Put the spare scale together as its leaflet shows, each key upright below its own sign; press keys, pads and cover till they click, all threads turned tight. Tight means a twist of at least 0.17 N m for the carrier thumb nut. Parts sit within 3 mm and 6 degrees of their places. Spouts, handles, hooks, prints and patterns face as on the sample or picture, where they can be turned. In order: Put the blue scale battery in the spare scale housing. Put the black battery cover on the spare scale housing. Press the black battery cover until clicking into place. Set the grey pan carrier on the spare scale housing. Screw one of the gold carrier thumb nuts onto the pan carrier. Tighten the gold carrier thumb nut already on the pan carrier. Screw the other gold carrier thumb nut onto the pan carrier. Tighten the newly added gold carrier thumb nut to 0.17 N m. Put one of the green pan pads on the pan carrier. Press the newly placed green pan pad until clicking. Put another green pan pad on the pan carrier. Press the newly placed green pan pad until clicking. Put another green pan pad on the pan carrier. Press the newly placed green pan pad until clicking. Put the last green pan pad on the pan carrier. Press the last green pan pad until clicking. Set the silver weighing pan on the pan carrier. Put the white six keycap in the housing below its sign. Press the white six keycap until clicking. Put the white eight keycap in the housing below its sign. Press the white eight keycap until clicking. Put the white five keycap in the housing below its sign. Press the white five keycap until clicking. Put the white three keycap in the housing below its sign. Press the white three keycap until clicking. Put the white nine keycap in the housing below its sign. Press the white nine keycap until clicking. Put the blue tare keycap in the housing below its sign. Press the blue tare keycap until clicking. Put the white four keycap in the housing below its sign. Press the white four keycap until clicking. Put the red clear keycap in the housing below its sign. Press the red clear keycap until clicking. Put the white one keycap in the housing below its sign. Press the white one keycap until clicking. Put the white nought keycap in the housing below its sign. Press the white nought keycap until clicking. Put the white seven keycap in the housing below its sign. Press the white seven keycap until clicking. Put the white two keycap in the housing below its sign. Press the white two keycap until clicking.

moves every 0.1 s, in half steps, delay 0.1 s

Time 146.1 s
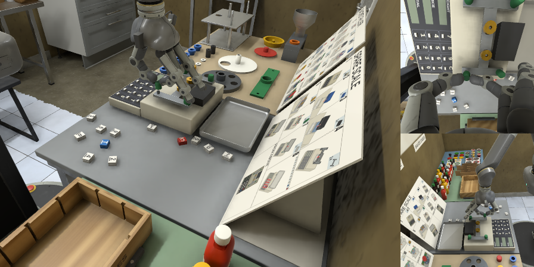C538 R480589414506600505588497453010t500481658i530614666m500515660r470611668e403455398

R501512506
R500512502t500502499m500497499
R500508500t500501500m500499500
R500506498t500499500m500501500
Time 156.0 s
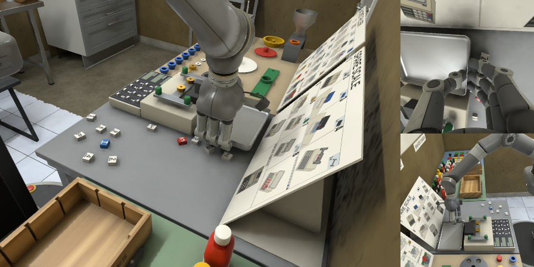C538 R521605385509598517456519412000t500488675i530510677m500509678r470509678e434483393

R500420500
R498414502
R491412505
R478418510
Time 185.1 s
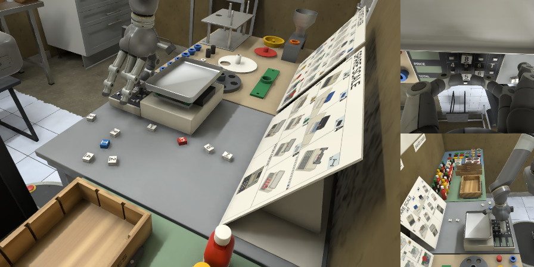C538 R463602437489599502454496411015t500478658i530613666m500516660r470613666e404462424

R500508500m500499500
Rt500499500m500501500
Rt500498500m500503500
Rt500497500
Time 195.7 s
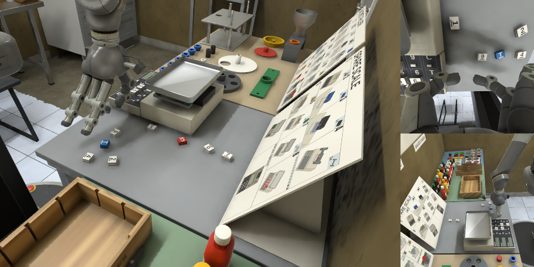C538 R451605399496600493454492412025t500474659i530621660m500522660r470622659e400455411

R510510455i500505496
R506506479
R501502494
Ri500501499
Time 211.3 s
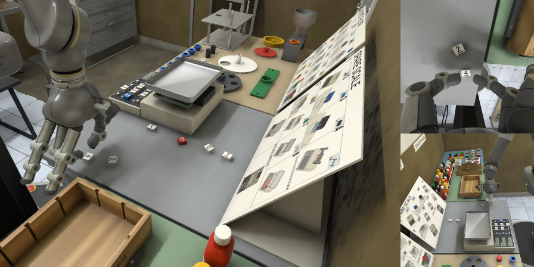C538 R443610367498600497459496409024t500475658i530625657m500522660r470624657e403455393

R500518498
R500512500t500504500m500495500
R500508500t500505500
R500504500m500495500
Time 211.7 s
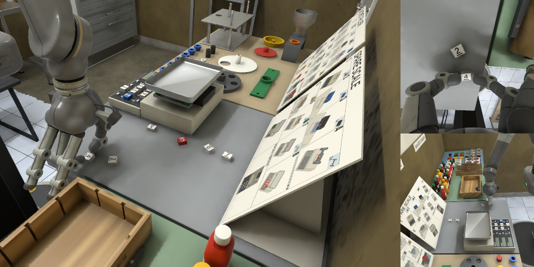C538 R443614366498600497459496409018t500478658i530625657m500519660r470624657e406457392

Rt500504500m500494500
Rt500499499m500499499
Rt500500499i500497503m500497498r500497503
Ri500494505r500494505
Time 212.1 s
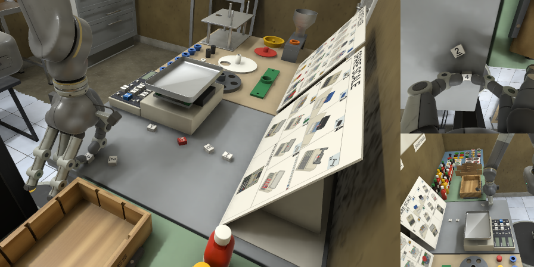C538 R443614367499600497459497409015t500479658i530624657m500517660r470624657e406457392

Rt500502499m500497499r500493506
Rr500496503
R500498500i500495504r500495503
R502482502i500495504r500496503
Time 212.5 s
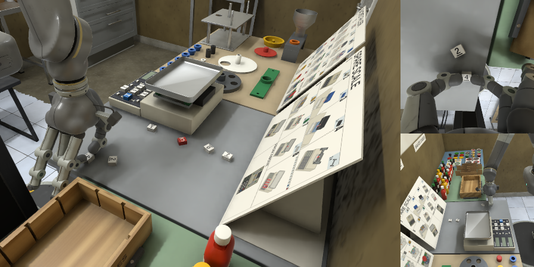C538 R443614366499600497459497409015t500479658i530618662m500516660r470617663e406456392

R504464511r500496503
R511452541
R522452573
R531466599
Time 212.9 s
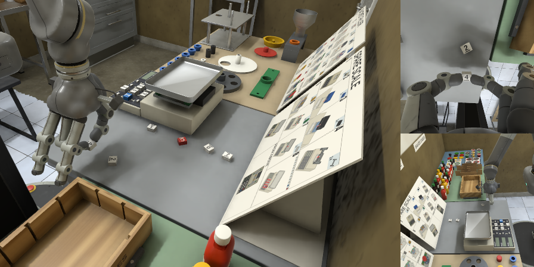C538 R446604375499600497459497409015t500479658i530614666m500516660r470614666e397452398

R537482612500502500500
R538488618500504500500
R538490620
R536490620500502500500
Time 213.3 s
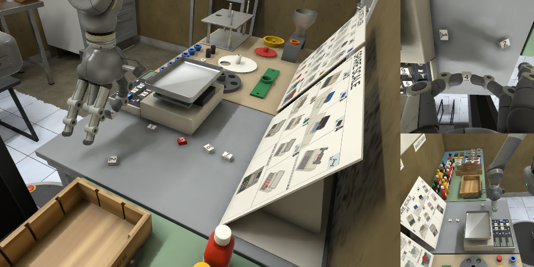C538 R454601401499600496457496410015t500479658i530614666m500516660r470614666e395453411

R538490618502502500500
R538490618502502500500
R536492618
R533494611500502498500
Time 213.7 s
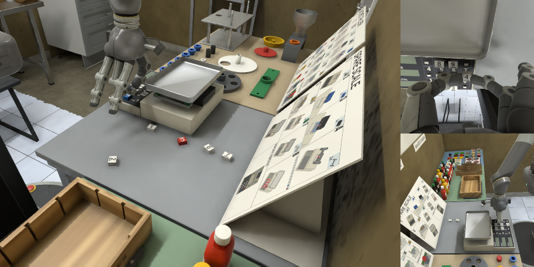C538 R462599427498600496456496410015t500479658i530614666m500516660r470614666e396457422

R531498599502502498500
R522508571502502500500
R514518539
R505514515
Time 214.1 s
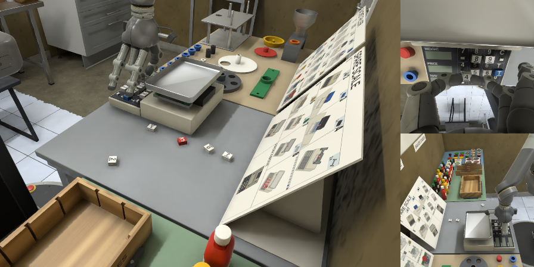C538 R467600444498600496455495411015t500479658i530614666m500516660r470614666e399463431

R502504502
hold
hold
R500506498
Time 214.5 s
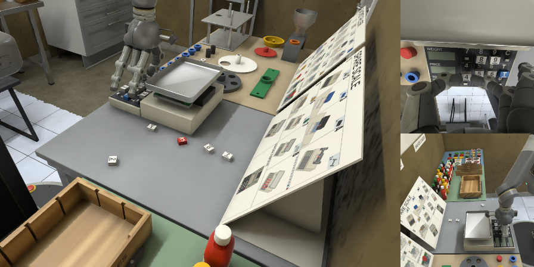C538 R467601444498600497455496411015t500479658i530614666m500516660r470613666e399463431

R500510498500502498500
R500512500
R500510500500500500500t500501499m500498499
R500508500t500501500m500499500
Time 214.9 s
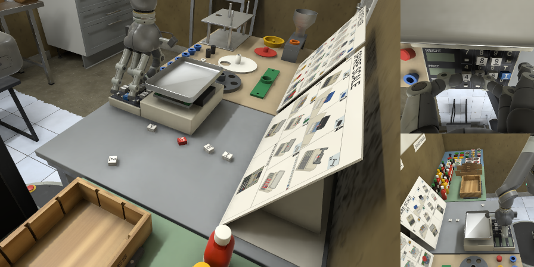C538 R467603444499600497454496411015t500479658i530614666m500516660r470613666e400464432

R500506500t500499500m500501500
Rt500497500m500502500
Rm500503500
Rt500498500i500505496m500504500r500505496
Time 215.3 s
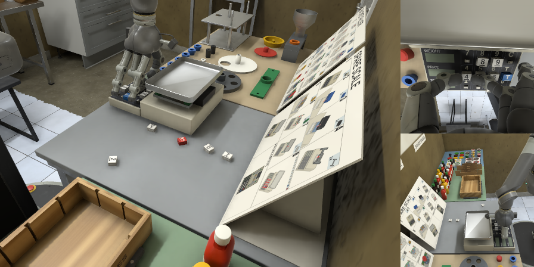C538 R467604444499600497454496411018t500477658i530614666m500518660r470613666e401464432

Ri500508494r500508494
R500498500i500508493r500509493
R500490500498500502500t500501500i500506495r500507495
R498484498495500503500i500504497
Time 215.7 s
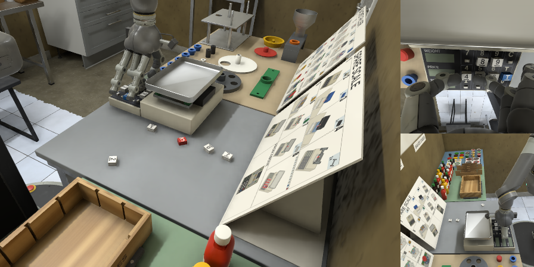C538 R467603444498600496454496411021t500476658i530622659m500521660r470623659e400464432

R493486491493500503500r500502498
R491492482491500503500i500501499
R489500480493500503500i500501499r500502498
R489506484r500504496
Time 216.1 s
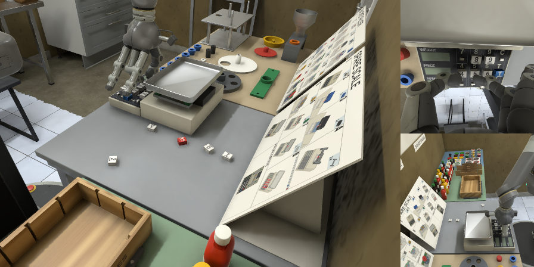C538 R465601441496600491454490412021t500477658i530623659m500521660r470622660e399464433

R493514491r500504496
R498520498
R500522500r500504496
R500524498t500499501
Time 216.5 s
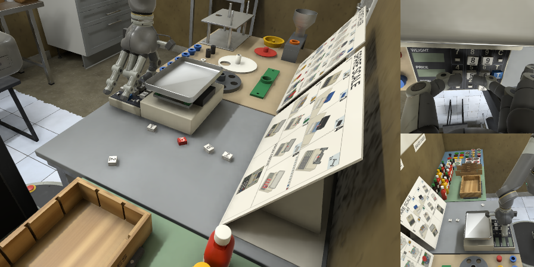C538 R465604440496600491454490412019t500479656i530623659m500521660r470622660e400465433

R499528496
R497532495t500496505
Rt500495506
Rt500495507
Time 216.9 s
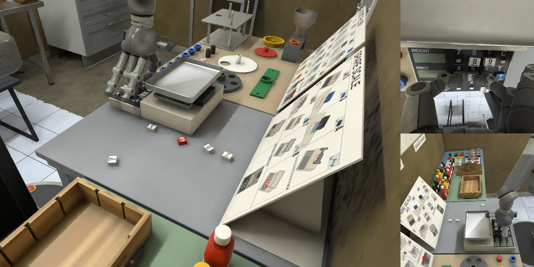C538 R465605441497600492454492411019t500480653i530623659m500522658r470622660e401465433

Rt500494508
Rt500493509m500499503
R497524495t500492509m500501503r500503497
R498498498t500492508
R502466500497504504500t500491509m500502503
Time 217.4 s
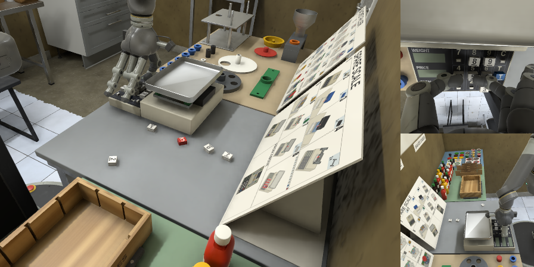C538 R465604440496600492454491412020t500478657i530623659m500522660r470621660e400464433

R504430503499514504500t500491507m500501500
R503404496501528504500t500499500r500503497
R508400475506542503500t500503497
R522410453508550503500t500504495m500500499
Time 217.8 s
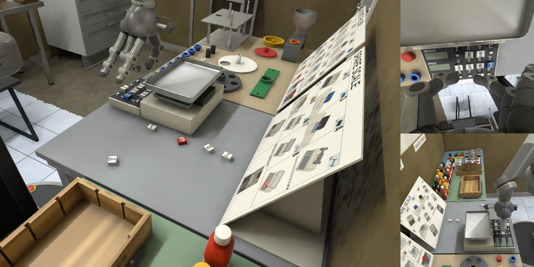C538 R466586439493600495438492422027t500472661i530623658m500523661r470620661e393458427

R534446423510552504500t500503497r500503497
R544482400510554502500
R549504391510552500500
R548510389508548499500r500503497
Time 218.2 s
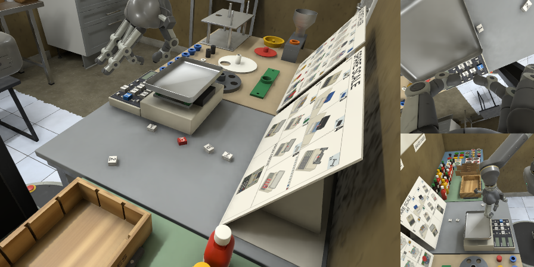C538 R475579419492600506412496452024t500475658i530623658m500522660r470619662e398457419

R546514390504530501500
R547516392502512500500r500503497
R547518394r500503497
R546520398
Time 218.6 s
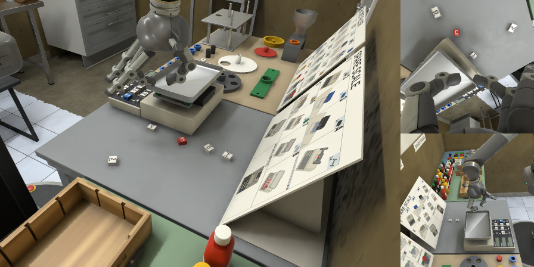C538 R486583396492599509406496465024t500475658i530623658m500523660r470617664e410462412

R547542415498500498500
R545570439r500506495
R536588478r500506495
R525588510
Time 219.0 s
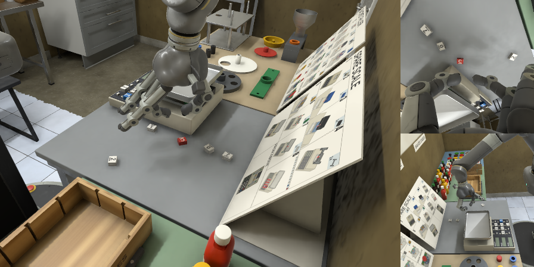C538 R495596382492599509406496465024t500475658i530623658m500523660r470617663e424474407

R513568520r500505496
R507546517r500505496
R502522511r500505496
Rr500504496
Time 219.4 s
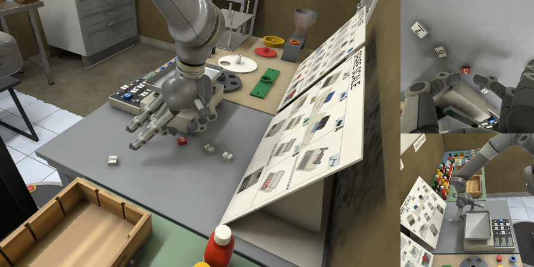C538 R498607386493599509406496466024t500475658i530623658m500523660r470622660e429480409

R500500502
Rr500503497
R500502500r500505496
R500508502500502500500
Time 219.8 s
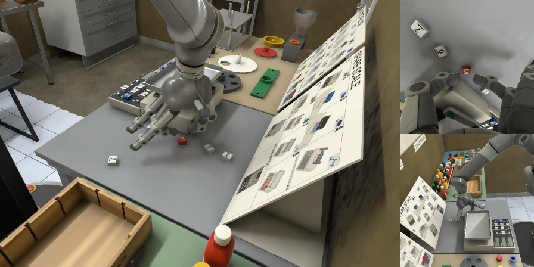C538 R498608386493599508406497466024t500475658i530623658m500523660r470622660e429480409

R498516502500504500500r500503497
R498520500
R500520500
R500518500
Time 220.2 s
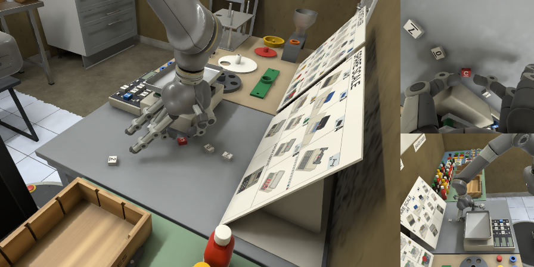C538 R497612386493599509406497467024t500475658i530623658m500523660r470625657e430482409

R500514500t500504500m500496500
R500508500t500505500m500495500
R500504500
Rt500504500m500495500
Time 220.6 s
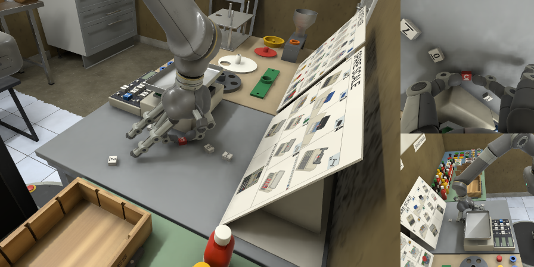C538 R497614386493599509406497467016t500479658i530623658m500519660r470625657e431483409

Rt500503500m500495500
Rt500499499i500501499m500498499r500498502
Ri500498501r500494505
Ri500497502r500493506
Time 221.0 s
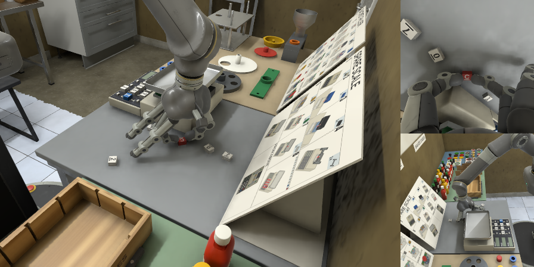C538 R497614386493599509406497467015t500479658i530622660m500517660r470623658e431483409

Rt500502499i500497502m500497499r500493505
R500498500m500498500r500494505
R500482500i500503498
R500462500r500497502
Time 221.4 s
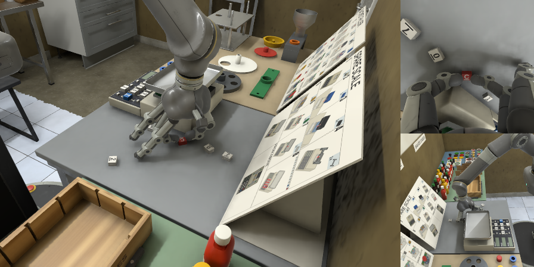C538 R497612386493599509406497467015t500479658i530614666m500517660r470616664e430482409

R500436500500494500500m500497499
R500414500500488500500
R495396503500480500500
R486390510500472502500
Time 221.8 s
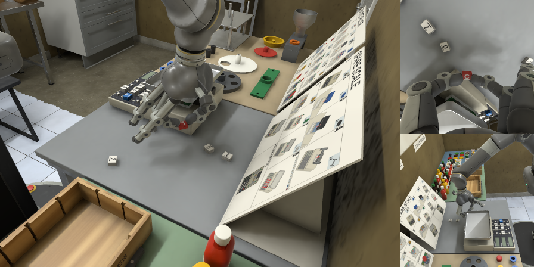C538 R497594386493599508409497459015t500479658i530617664m500517660r470613666e423473409

R462406530500466502500
R438432552500466502500
R417464567500466502500
R410488574500466502500
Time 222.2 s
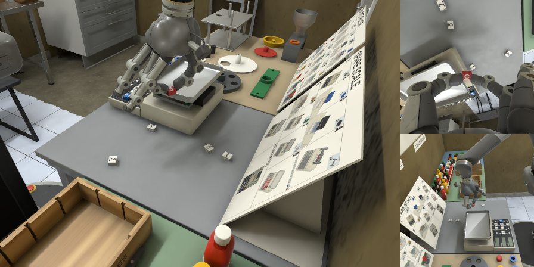C538 R485579396492599506422497437015t500479658i530617663m500517660r470614665e407460410

R411498580502466502500
R419504583502466502500
R436528578500466502500
R456556567500468502500
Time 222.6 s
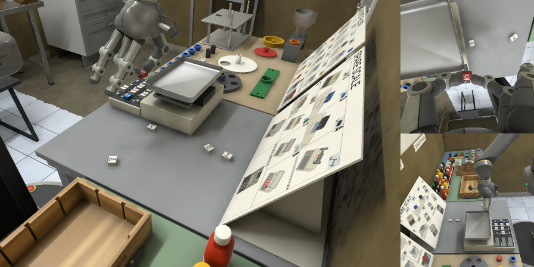C538 R467581413490599503441497419015t500479658i530617663m500517660r470614665e395453412

R479580541500474502500
R493588515500480502500
R498570502502490500500
R500546498
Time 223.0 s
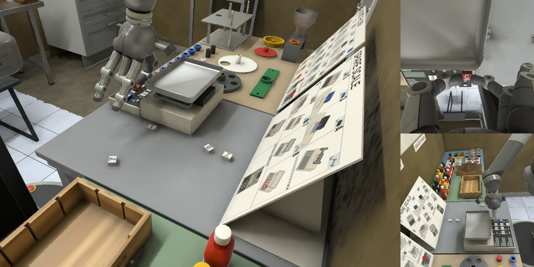C538 R464598419489599502455496411015t500479658i530617663m500517660r470614665e403459417

R500522498500500498500
R500506500
hold
hold
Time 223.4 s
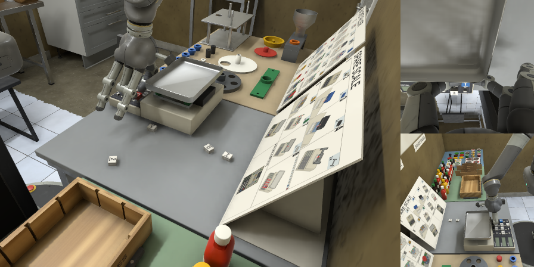C538 R464601419489599502455497411015t500479658i530617663m500517660r470614665e404460418

R497482493
R493464484
R489438472
R488424455
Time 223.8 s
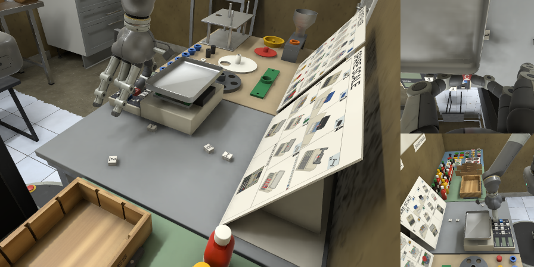C538 R463593415490599502455497411015t500479658i530617663m500517660r470614665e399456415

R497438426500506502500
R509464400500518502500
R523498390500534502500
R533526392500548500500
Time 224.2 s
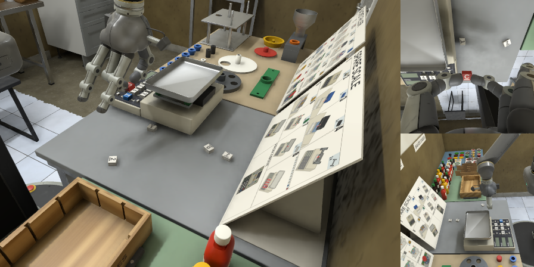C538 R465585396490599503443497418014t500479658i530617663m500517660r470614665e397453407

R551542405500556500500
R570546423500556500500
R587548452498556500500
R596550482498552500500
